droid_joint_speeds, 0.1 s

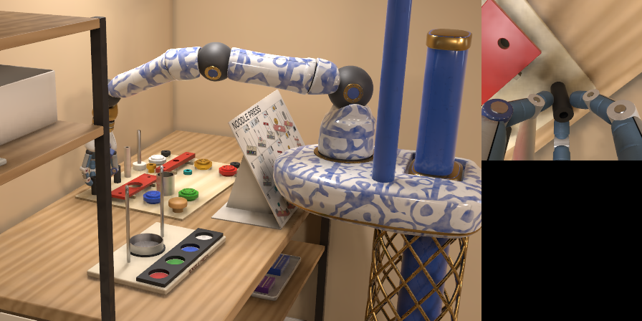R joints -20 75 -29 46 34 55 -20, 731 105 51, 18 2 -98, 94 28 18, 22, tips 0 -19 147, 16 9 147, -18 10 147. Torso joints 594. Base. Camera -262 1713 725, 32 -90 -31, -94 -34 3

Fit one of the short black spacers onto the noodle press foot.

[0.00, 0.00, 0.00, 0.00, 0.00, 0.00, 0.00, 0.98, 0.000, 0.012, 0.000, -0.009, -0.005, 0.000, 0.010, -0.006, -0.002, 0.000, 0.000, 0.000, 0.00]
